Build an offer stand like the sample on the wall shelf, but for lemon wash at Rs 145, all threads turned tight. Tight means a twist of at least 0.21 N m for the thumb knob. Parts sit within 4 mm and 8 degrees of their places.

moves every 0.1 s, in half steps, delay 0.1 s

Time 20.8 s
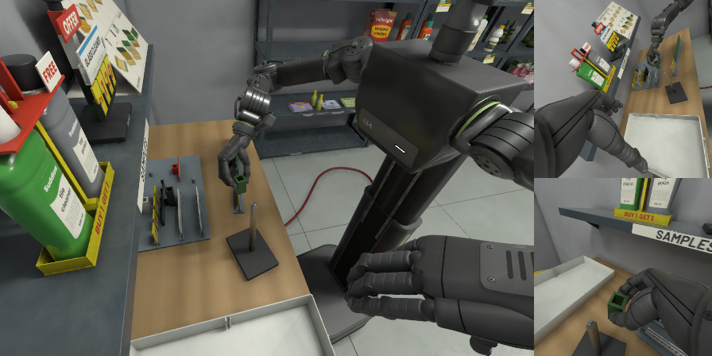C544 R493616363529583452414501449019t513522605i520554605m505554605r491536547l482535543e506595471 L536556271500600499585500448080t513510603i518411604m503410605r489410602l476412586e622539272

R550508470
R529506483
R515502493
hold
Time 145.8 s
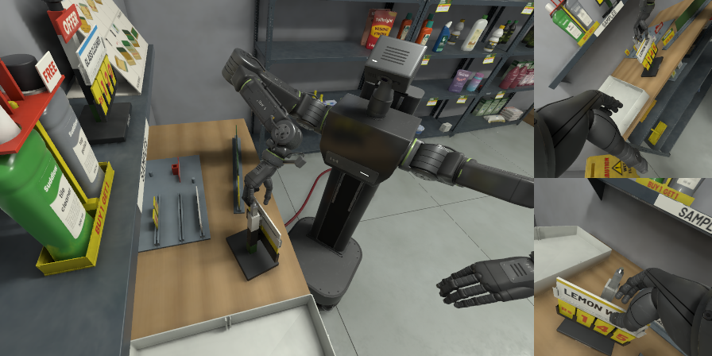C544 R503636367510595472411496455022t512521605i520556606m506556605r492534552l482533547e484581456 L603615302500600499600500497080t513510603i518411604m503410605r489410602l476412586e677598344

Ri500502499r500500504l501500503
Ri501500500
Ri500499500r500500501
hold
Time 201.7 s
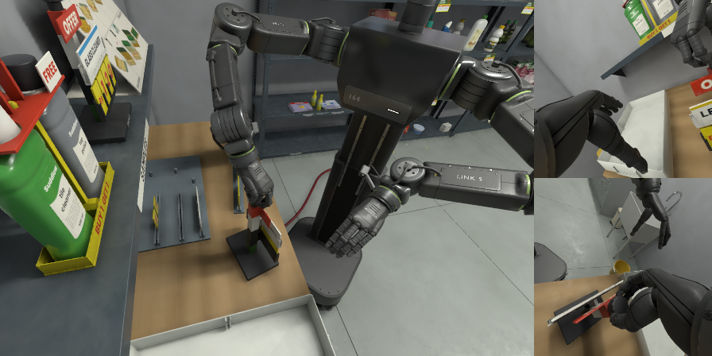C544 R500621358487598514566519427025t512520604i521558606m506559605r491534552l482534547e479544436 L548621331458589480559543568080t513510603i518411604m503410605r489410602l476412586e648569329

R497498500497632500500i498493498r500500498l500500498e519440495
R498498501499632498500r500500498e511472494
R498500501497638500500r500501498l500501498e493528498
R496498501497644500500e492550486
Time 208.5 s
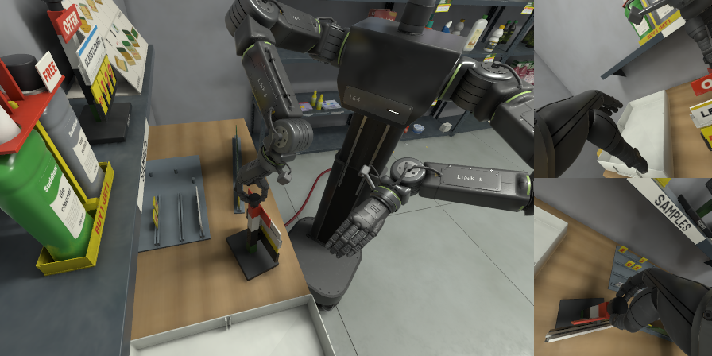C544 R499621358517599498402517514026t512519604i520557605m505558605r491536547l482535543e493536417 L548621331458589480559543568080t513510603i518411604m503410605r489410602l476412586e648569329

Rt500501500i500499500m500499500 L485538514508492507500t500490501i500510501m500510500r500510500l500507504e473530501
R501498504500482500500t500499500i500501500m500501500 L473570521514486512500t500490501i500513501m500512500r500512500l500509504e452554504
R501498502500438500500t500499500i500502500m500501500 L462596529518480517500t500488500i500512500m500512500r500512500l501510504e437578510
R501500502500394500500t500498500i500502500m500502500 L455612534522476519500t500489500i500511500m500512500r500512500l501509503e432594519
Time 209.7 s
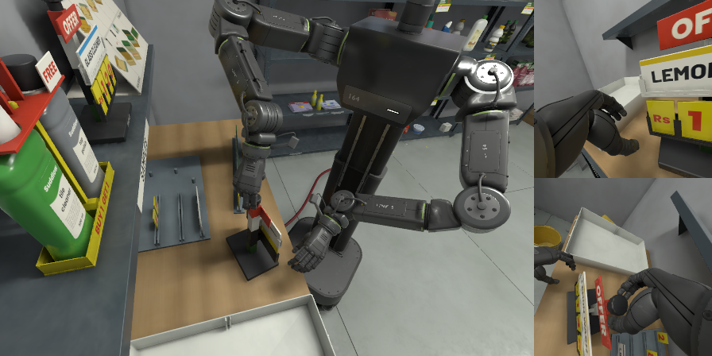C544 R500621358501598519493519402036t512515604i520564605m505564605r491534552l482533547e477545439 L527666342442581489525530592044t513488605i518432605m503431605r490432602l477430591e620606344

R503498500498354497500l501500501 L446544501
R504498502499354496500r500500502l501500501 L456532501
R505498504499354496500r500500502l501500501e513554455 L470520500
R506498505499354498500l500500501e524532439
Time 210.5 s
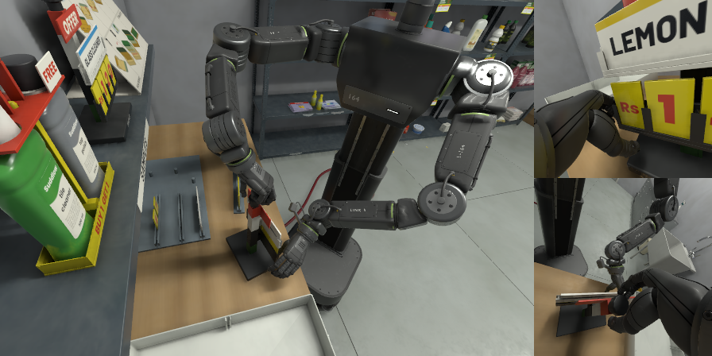C544 R500621358483598500598517500037t512515604i520564605m505564605r492534555l482533549e482557426 L517675343441580489524530593045t513489605i518432605m503432605r490432602l477430591e611610351

R501498502
hold
hold
hold
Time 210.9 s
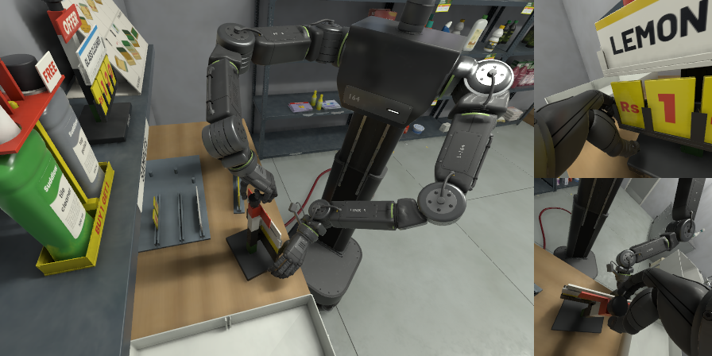C544 R500621358483599498598517511037t512515604i520564605m505564605r492534555l482533550e482557425 L517675343441580489524530593045t513489605i518432605m503432605r490432602l477430591e611610351

hold
L503498500
R504498502 L504498499
hold
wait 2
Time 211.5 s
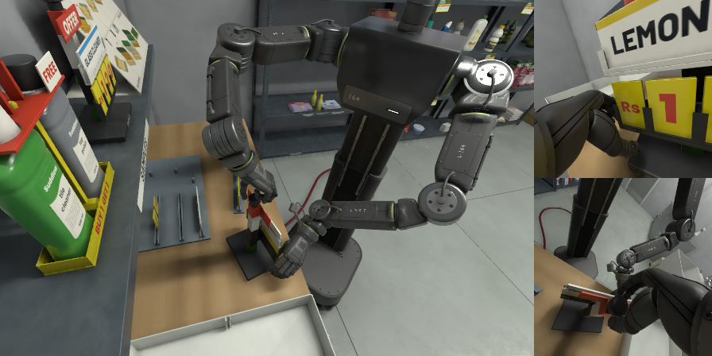C544 R500621358483598498598517511037t512515604i520564605m505564605r492534555l482533550e482556425 L517675342441580489524530593045t513489605i518432605m503432605r490432602l477430591e611610351

R504500502t500504500i500495500m500496500e505490494 L503508500500498500500
Rt500505500m500495500e506490491 L503518500502498499500
Ri500495500m500495500 L501524502
Rt500504500i500495500m500495500 L501522502
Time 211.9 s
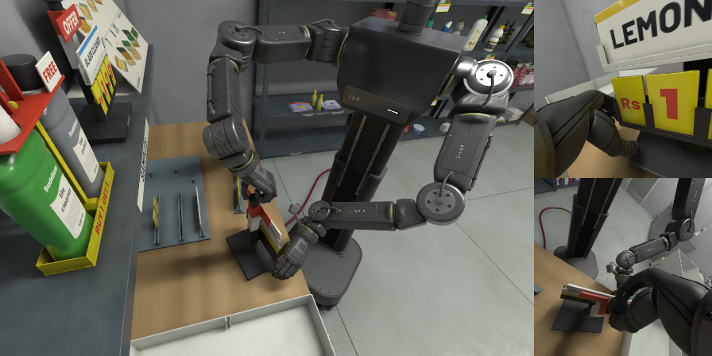C544 R500621358483598498598517511028t513518604i520559605m505560605r492534555l482533550e483555425 L517677342442581489523529593045t513489605i518432605m503432605r490432602l477430591e610611352

Rt500501500i500495500m500499500 L501518502
R502498503500508500500t500506499i499497499m500497499 L501512502
R503500500501546502500t502519494i498492497m499491496r500500498l501500499 L501508502
R502500499501592502500t502524492i498489496m499489495l501500498e480480540
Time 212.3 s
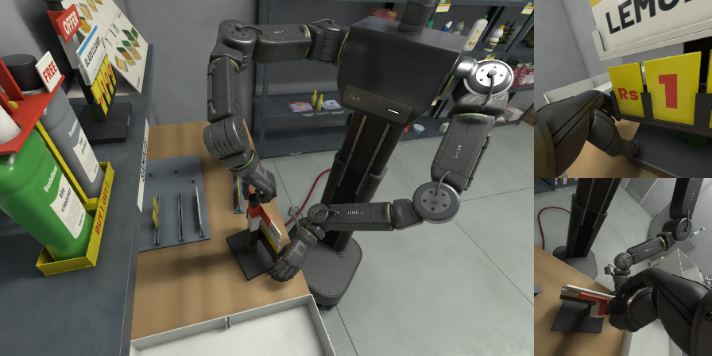C544 R500621358482598500598518504025t512520604i520557605m505558605r492534555l482533549e482555426 L517680342442581489523529593044t514489605i518432605m503432605r490432602l477430591e610612353

R500498497498626501500i499490497m500490496r500500497
R500498497497640500500t503525492i499488497m500489496l501500498e480452553 L503502500t498502500
R500498497497644500500t504527490i498486496m500487495r500500498l500500498
R500498497499644498500t504530488i498484495m499485494r500500498e499440528 Lt497503500
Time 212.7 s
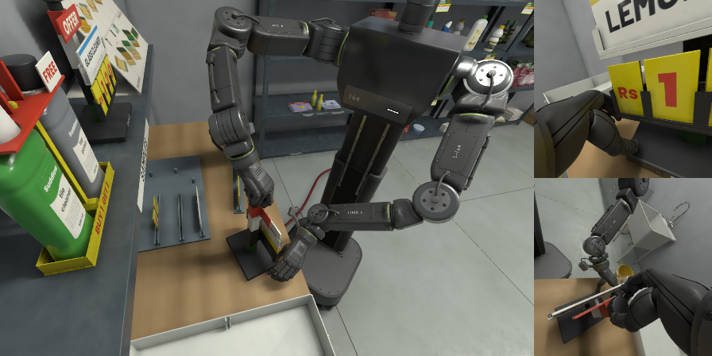C544 R500621358486598512573519435024t512521604i520557605m505558604r492534552l483533547e479547434 L517680343442581490523528593043t514488605i518432605m503432605r490432602l477430591e610612353

R500498497499640498500t504531487m499484494r500500498l500500498
R499498498499632498500r500500498e518442497 Lt496503500
R500500500497632500500i497484495r500500498l500501498e508482494
R499500498498636501500e496520495 Lt495504499
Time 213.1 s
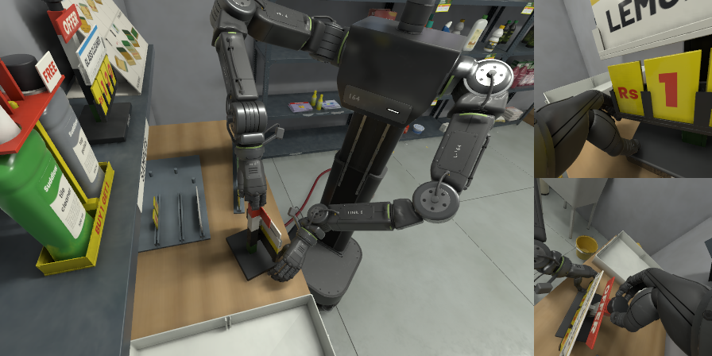C544 R500621358499598519505519402023t512522604i521557605m504558605r492533550l482533545e481538436 L517680342442581490523528593043t515488605i518432605m503432605r490432602l477430591e610612353

R497498500498644501500
R496498501498648501500r500501499l500501499
R496498501498648501500 Lt495504500
R497500502498646501500e539494432 Lt494504500
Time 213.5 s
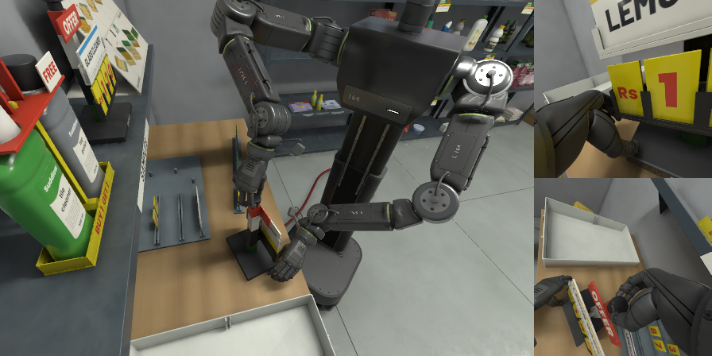C544 R500621358513598513431518430023t512521604i520556605m504557605r492534548l482535543e482541431 L517680342442581489523528593044t514489604i518432605m503432605r490432602l477430591e610612353

R498500504500646503500e552486423
R498500507501644502500t505532486r500501499e567468419
R498498504501612502500e560470434
R500498503501566502500 Lt494504500
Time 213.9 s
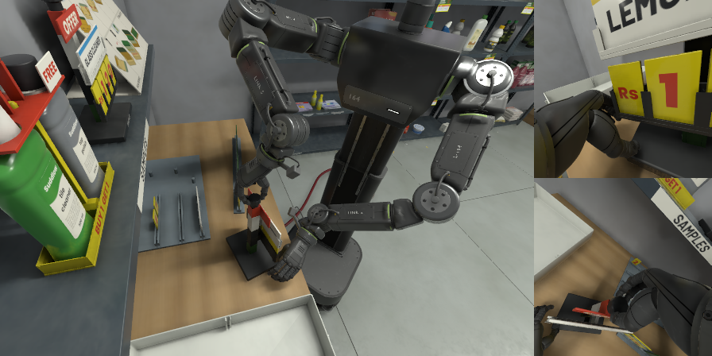C544 R500621358518598500402518502023t512521604i520556605m504557605r492535548l482535543e491537419 L517680342442581490523528593045t513489604i518432605m503432605r490432602l477430591e610612353

L501502502
hold
Lt494504500
hold
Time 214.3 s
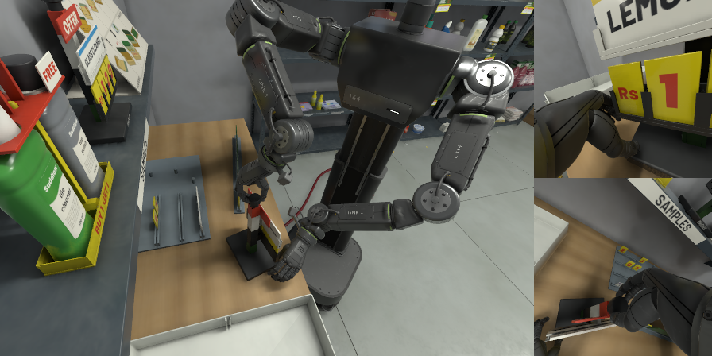C544 R500621358517599498402517514023t512521604i520556605m504557605r492535548l482535543e493536417 L517680342442581490523528593044t513489604i518432605m503432605r490432602l477430591e610612353

Rt503522493i498490497m501490497
Rt501505499i499497499m500498499
R502498503500486500500t500499500i500501500m500501500
R501498502500444500500t500499500i500501500m499501500
R503500500499400498500t500499500i500502500m500502500
R504500499499370498500t500498500i500502500m500502500e443524566
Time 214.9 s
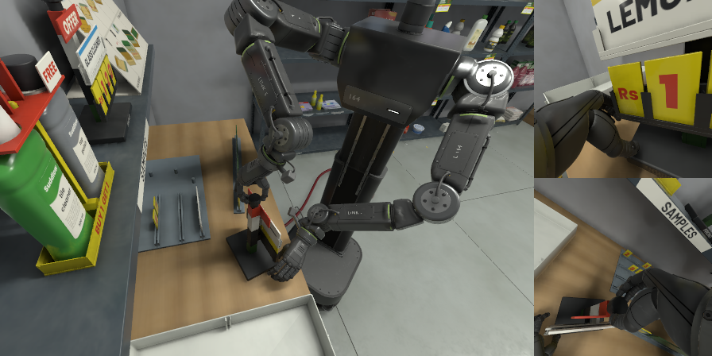C544 R500621358517599503402517488028t512518605i520558605m504559605r492535548l482535543e491535420 L517680342442581490523528593045t513489604i518432605m503432605r490432602l477430591e610612353

R504500499499358498500t500494500i500505500m500506500r500500501l500500501e435540577
R504498499500356500500t500495500i500505500m501505500r500500503l500499503e436552581
R503498500498356501500t500498500m501503500r500499503
R504498499498354501500i500501500m501500500r500499505l501498504 Lt495505500
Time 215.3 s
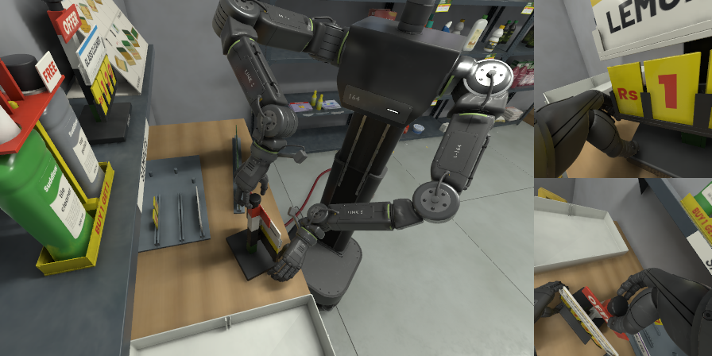C544 R500621358510598515443518420038t512514604i520564605m505565605r492535550l482534545e481542433 L517679343442581490523528593044t512489604i518432605m503432605r490432602l477430591e610612353

R506498501499354498500l500500503
R504498499499356498500r500500504
R503498500499356498500r500500502l500500501
R503498500498356497500l501499502
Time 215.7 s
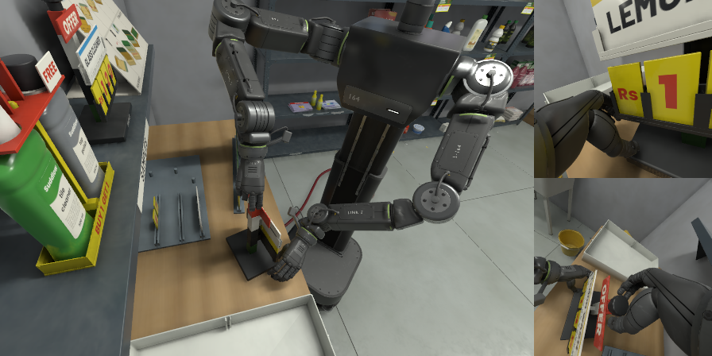C544 R500621358495598519522519404037t512514604i520564605m505564605r492534555l482534549e477548439 L517679343442581490523528593044t512489605i518432605m503432605r490432602l477430591e610612353

R504498502498354497500r500500501
R505498504498354497500e510558460 Lt495506500
R505498504499354498500e522536440 Le495498506
R505500504499354498500e534516426
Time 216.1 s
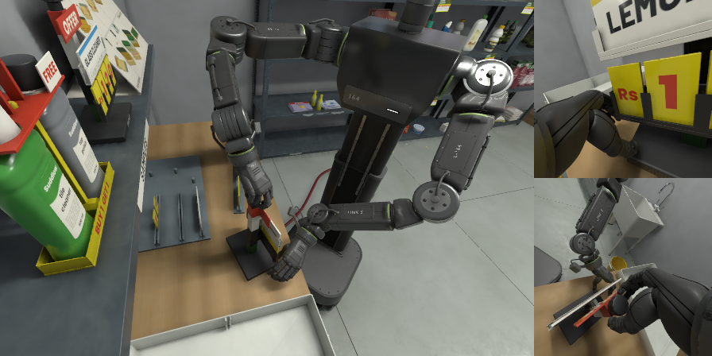C544 R500621358484598509586519453037t512514604i520564605m505564605r492534556l482533550e478557434 L517679342442581490523528593045t512489605i518432605m503432605r490432602l477430591e610611353

R504500502500368497500e540494424 Lt496505500e494502499
R504498502499410498500 Lt496506500
R503496500500454500500
R501498502
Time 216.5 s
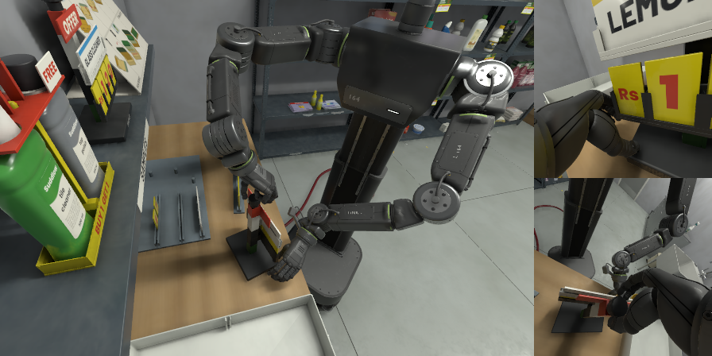C544 R500621358483599498598517509037t512514604i520564605m505564605r492534556l482533550e482556425 L517679342442581490523528593045t513489605i518432605m503432605r490432602l477430591e610611353

hold
Lt495506499
hold
hold
R503500500t500504500i499496500m500496500e504496495
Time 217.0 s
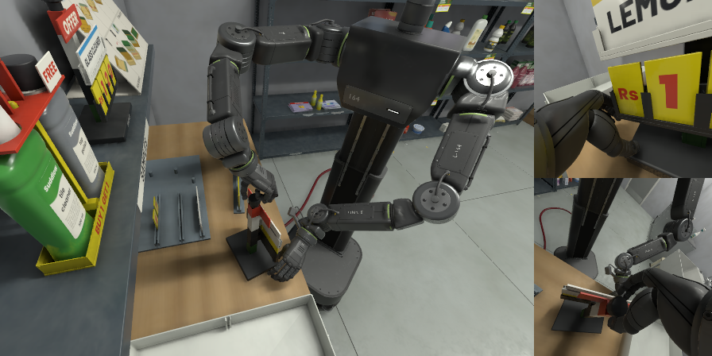C544 R500621358483598498598517511037t512514604i520564605m505564605r492534556l482533550e483556425 L517679342442581490523528593045t513489604i518432605m503432605r490432602l477430591e609611353

R503502500t500505500i500495500m500495500e505492494
Rt500505500i500495500m500495500
Rt500505500i500495500m500495500
Rt500499500i500495500m500495500
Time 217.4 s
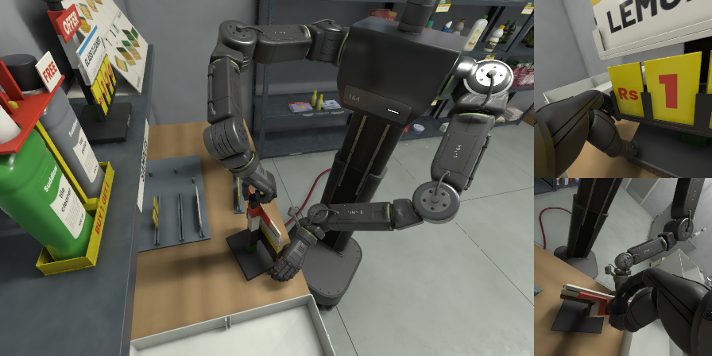C544 R500621358483598498598518511027t512519605i520558605m505559605r492534556l482533550e483555424 L517679342442581490523528593045t513489604i518432605m503432605r490432602l477430591e609612353

R501500502500508500500t500505499i499498499m500498499
R500500500500546500500t502519495i499492498m500493497r500500498l500500498
R499500498500590500500t503531489i498487496m499487495e479482539
R500500497498622501500t504533487i498484495m499485494r500500497
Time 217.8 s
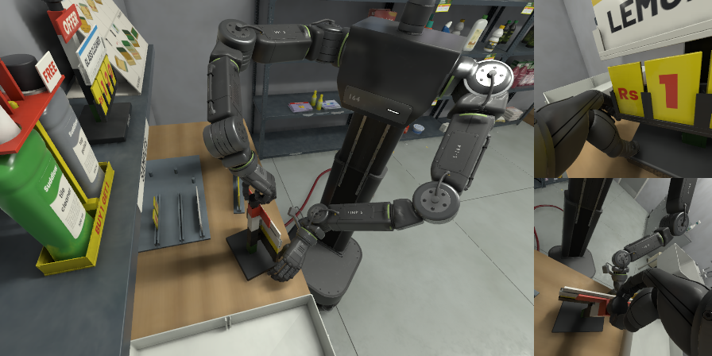C544 R500622358482598502598518490024t512521604i520557605m505558605r492534554l482533549e481554427 L517679342442581490523528593045t513489604i518432605m503432605r490432602l477430591e609611353

R502500496498628501500t505533486i497483494m499483493l501500498
R503498498499594498500r500500498
Ri497483494r500500498l501500498
Rr500500498l500500498
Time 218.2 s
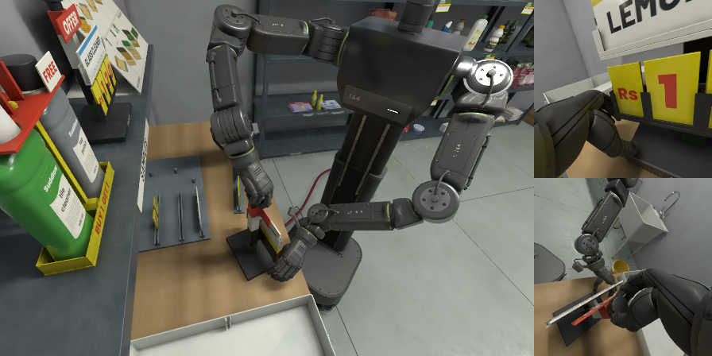C544 R500622358487598511576517437023t511521604i520557605m504557605r492534552l483533547e479549434 L517679343442581489523529593044t512489604i518432605m503432605r490432602l477430591e609611353

Lt496507500
Rr499500498l500500498
hold
R502500499500520503500t507533486r500500498l500501499e503486498
R500500497501554502500
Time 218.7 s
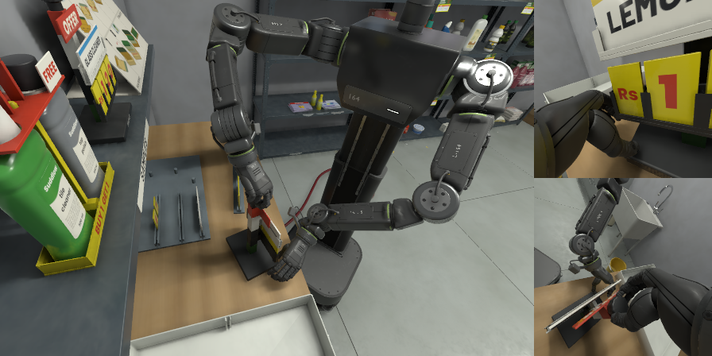C544 R500622358487599511575517436023t511521604i520557605m504557605r492534549l482533544e478548435 L517679342442581490523528593045t512489604i518432605m503432605r490432602l477430591e609611353

R500500497501586502500e501468512
R500500497500604500500e498478517 Lt497507500
R499500498498610501500r500501499l500501499e495494516
R499500498497612500500e496504508
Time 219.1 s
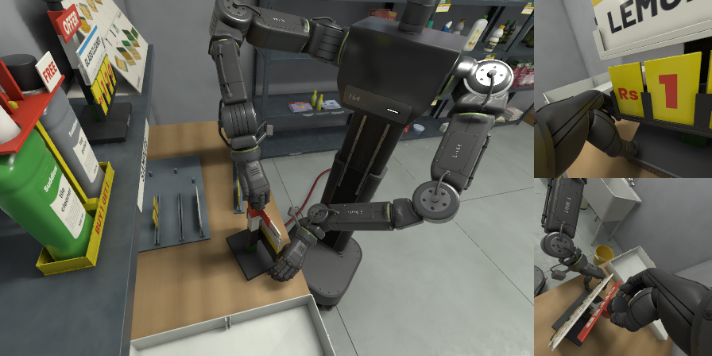C544 R500622358493598517537519409023t511521604i520557605m504557605r492534548l482534544e478544437 L517679342442581489523529593045t513489605i518432605m503432605r490432602l477430591e609611353

R499498498497594500500
R499498498497560500500
Rr499501499 Lt496507499
hold
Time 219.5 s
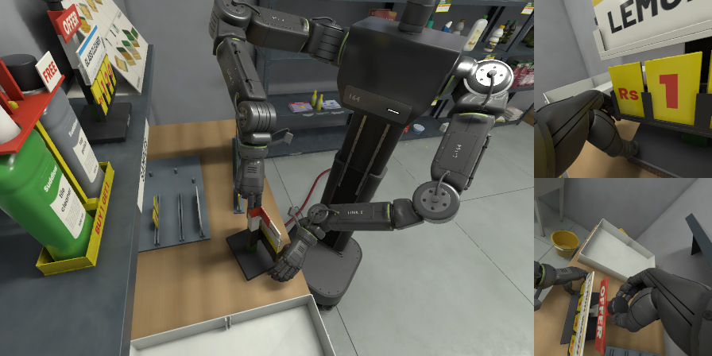C544 R500622358502599517491517402023t509521604i520556605m504557605r492535548l482535543e478544438 L517679342442581490523528593045t513489605i518432605m503432605r490432602l477430591e609611353

Rt510533486
hold
R499500498501506502500
R499500498501530502500
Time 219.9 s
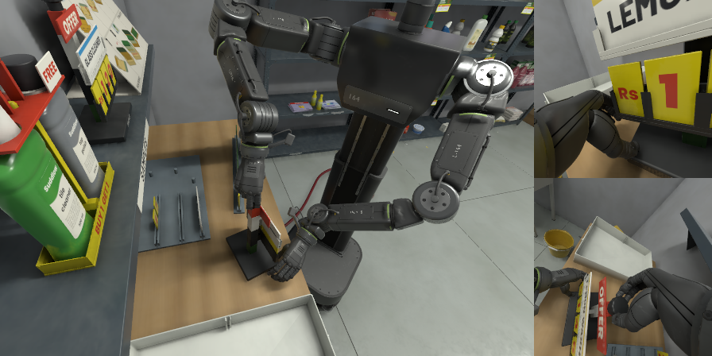C544 R500622358502599517489517402023t509521604i520556605m504557605r491535547l482535543e478544438 L517680342442581489523529593045t513490604i518432605m503432605r490432602l477430591e609612353

R499500498500560500500t511534485r500501500 Lt496506500
R497500500500582500500
R497500500500586500500
R497498500500564500500e514494472 Lt496505500
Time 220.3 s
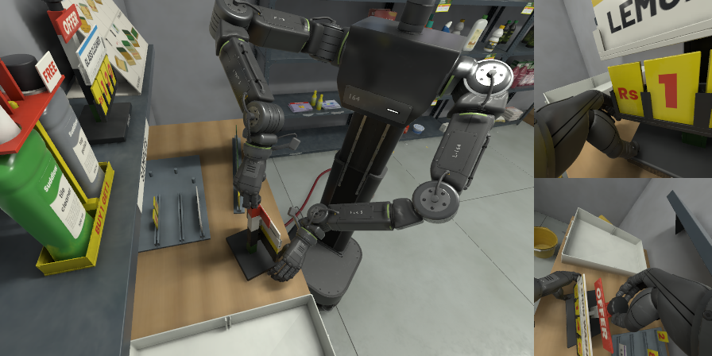C544 R500622357507599516458517411023t509521604i520556605m504557605r491536547l482535543e479544435 L517680342442581489523529593045t513490604i518432605m503432605r490432602l477430591e609611353

hold
hold
R500500500
Rt513534485
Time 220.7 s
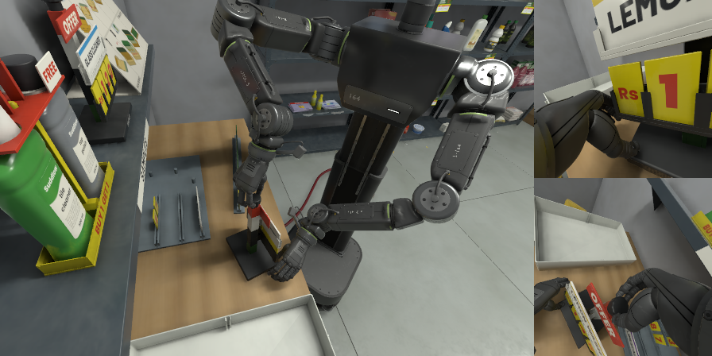C544 R500622357510599513441517421023t508521604i520555605m504557605r491536547l482535543e480543433 L517680342442581489523529593045t513489604i518432605m503432605r490432602l477430591e609611353

Lt496504500
R500500500501518502500
R498500501502546499500
R498500501502556499500t514534484
R498500501500542500500
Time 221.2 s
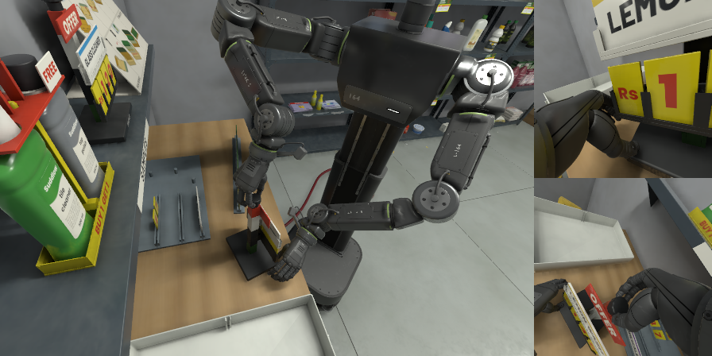C544 R500622357512599512431517430023t509521604i520555605m504557605r491536547l482535543e481543431 L517680343442581490523529593045t513489604i518432605m503432605r490432602l477430591e609611353

R498500501501522502500
hold
hold
hold
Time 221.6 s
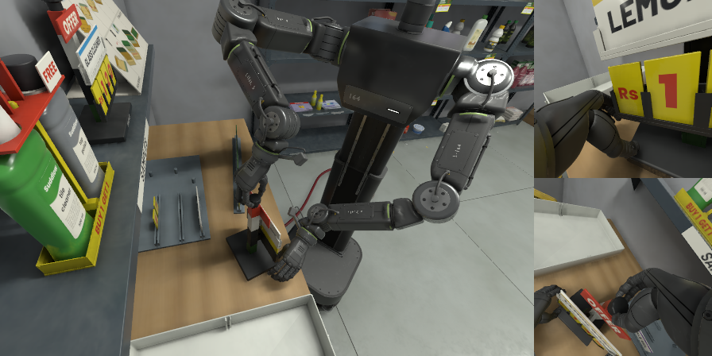C544 R500622357513599510422517439023t509521604i520555605m504557605r491536547l482535543e482543430 L517680342442581490523528593045t513489604i518432605m503432605r490432602l477430591e609611353

Rt508519495i498492498m500492497
Rt499500500i500500501m500499500
Rt500499500i500501500m500501500
Rt501499500i500502500m500501500 Lt496503501
R501500502t501499500i500502500m500502500
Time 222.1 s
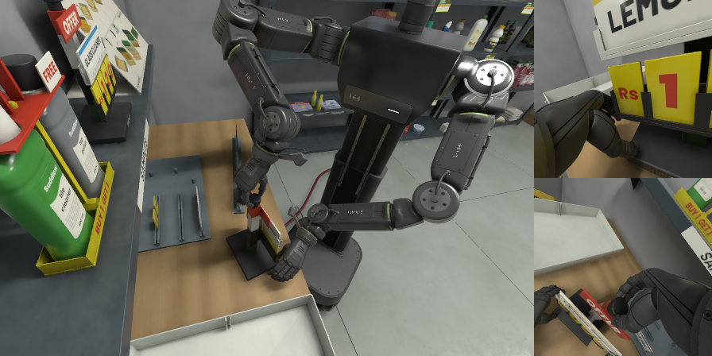C544 R500622357513599511422517440027t508518604i520557605m504558605r491536547l482535543e482543430 L517680342442581490523528593045t513489604i518432605m503432605r490432602l477430591e609611353

Rt501499500i500503500m500503500
Rt502492500i500509500m500508500r500498502l500500502 Lt496504500
Rt503490500i500512500m500512500r500498503l500499503 Lt496504499
Rt503492500m501509500r500498506l501498503
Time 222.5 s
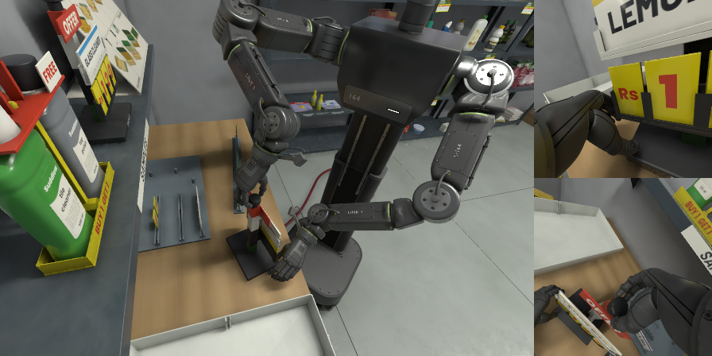C544 R500622357513599511422517440038t510513604i520563605m504564605r491535548l482535544e482543429 L517679343442581490523528593044t513489605i518432605m503432605r490432602l477430591e609611353

Rt502497500m501504500l500499504 Lt496504499
hold
Rr500500502l500500503 Lt496504500
Rr500500502
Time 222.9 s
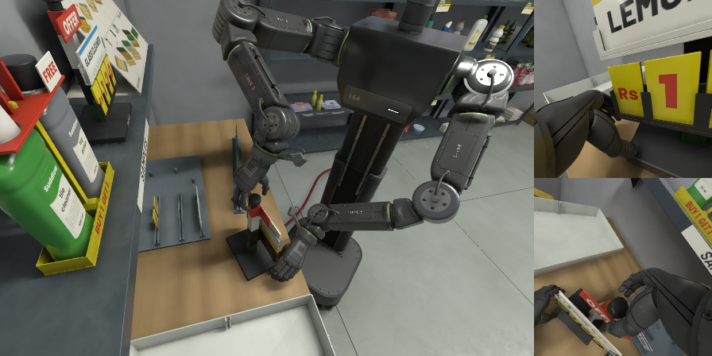C544 R500622357513599511422517440049t512508604i520570605m505570605r492534554l482533549e482543429 L517680343442581490523528593045t513489604i518432605m503432605r490432602l477430591e609611353

hold
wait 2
R501486502 L507492500
R501466502 L516474501
R505446506e501470514 L536456501
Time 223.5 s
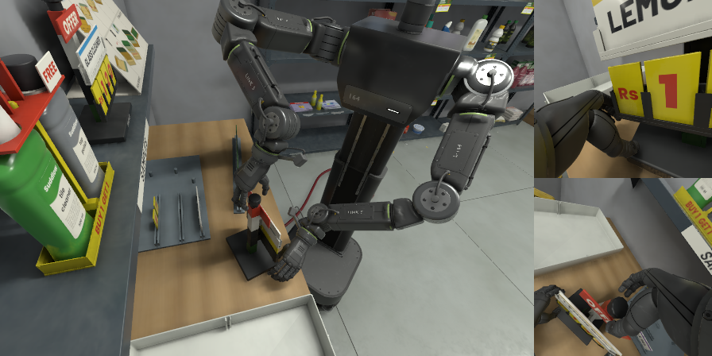C544 R500621357513599511422517440049t512508604i520570605m505570605r492534555l482533550e482542430 L517679342442581490523528593046t511491605i518432605m503432605r490432602l477430591e611611352

R511432517e500462523 L560442502t501500500
R520432540e495460536 L581440501t503497500
R529444568e489466551 L594442501t503497500
R536458591e485472562 L598444500
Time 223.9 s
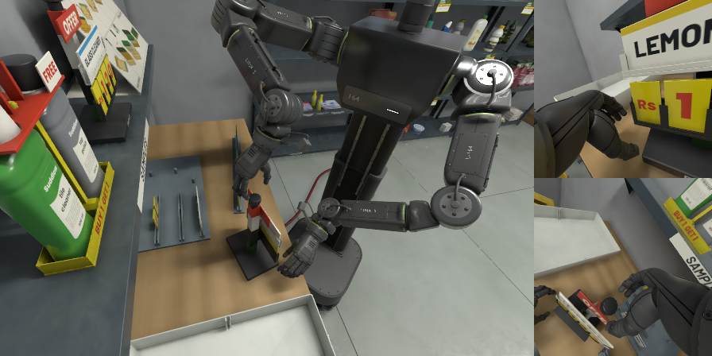C544 R501610361513599510422517440049t512508604i520570605m505570605r492534555l482533550e481536436 L527670342442581489523529593046t511491605i518432605m503432605r490432602l477430591e622607345

R540466602e489472564 L600444502t501499500
R538472596e496464558 L592448502
R533478583e502464549 L580456502
R525484559e502472536 L561466501
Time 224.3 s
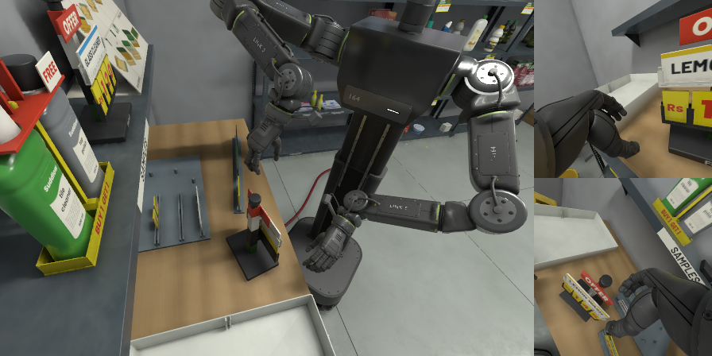C544 R507605377513599510422516440049t512508604i520570605m505570605r492534555l482533550e480530447 L543661343442581489523529593045t512490604i518432605m503432605r490432602l477430591e637601339

R515490536 L538480501
L520490500
hold
hold
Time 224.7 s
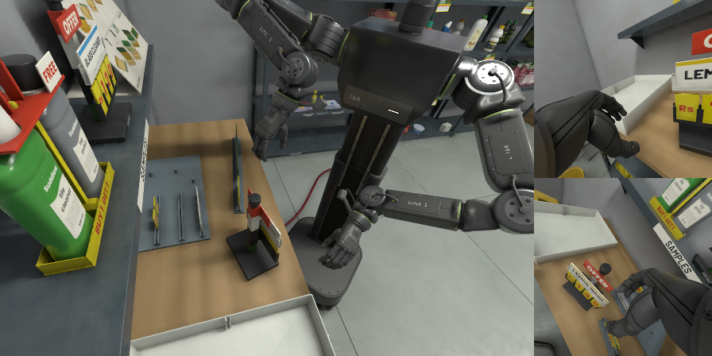C544 R510603383513599510422517440049t512508604i520570605m505570605r492534555l482533550e480528449 L550658342442581489523529593045t512490604i518432605m503432605r490432602l477430591e642599338

hold
hold
hold
hold
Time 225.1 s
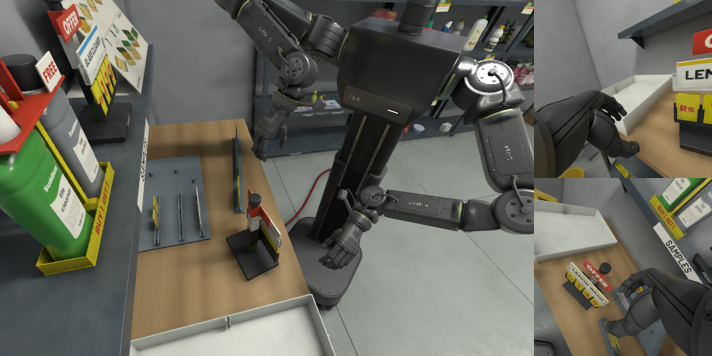C544 R510603383513599511422517440049t512508604i520570605m505570605r492534555l482533550e480528449 L550658342442581489523529593045t512490604i518432605m503432605r490432602l477430591e642599338

L500500503
hold
hold
hold
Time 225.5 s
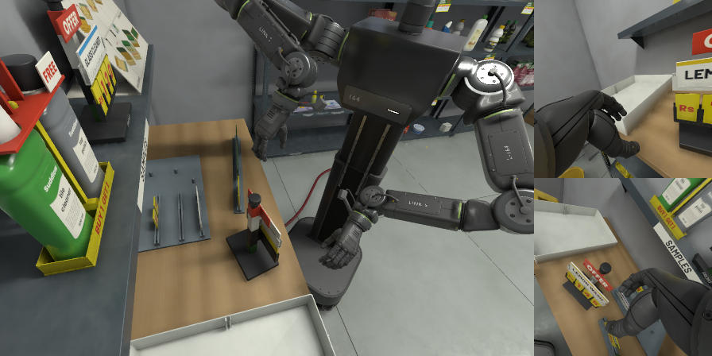C544 R510603383513599511422517440049t512508604i520570605m505570605r492534555l482533550e480528449 L550658342442581489523529593045t512490604i518432605m503432605r490432602l477430591e642599338

R502498503
hold
hold
hold
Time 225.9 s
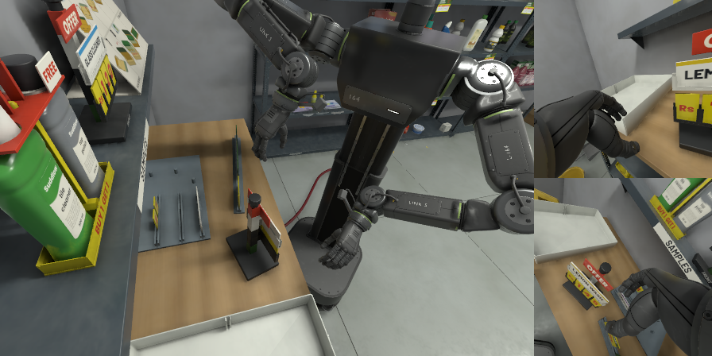C544 R510603383513599511422517440049t512508604i520570605m505570605r492534555l482533550e480528449 L550658343442581489523529593045t512490604i518432605m503432605r490432602l477430591e642599338

hold
hold
hold
hold
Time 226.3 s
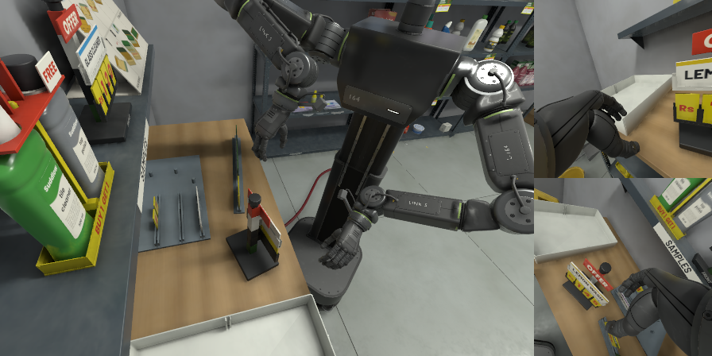C544 R510603383513599511422517440049t512508604i520570605m505570605r492534555l482533550e480528450 L550658343442581489523529593045t512490604i518432605m503432605r490432602l477430591e642599338

done
